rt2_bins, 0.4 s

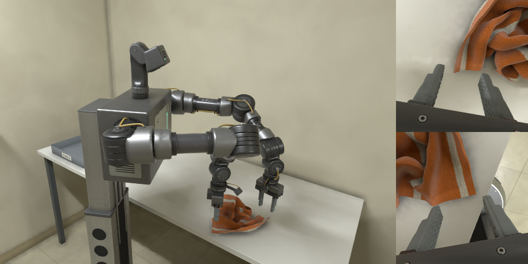R 368 3 87, 0 0 -100, 1 -100 0, 58. L 584 75 103, 0 0 -100, -81 59 0, 49. Base. Camera 389 -1014 850, -11 93 -36, 99 13 4

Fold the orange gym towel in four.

0 127 134 106 128 128 133 128 134 132 104 128 127 135 151 128 128 128
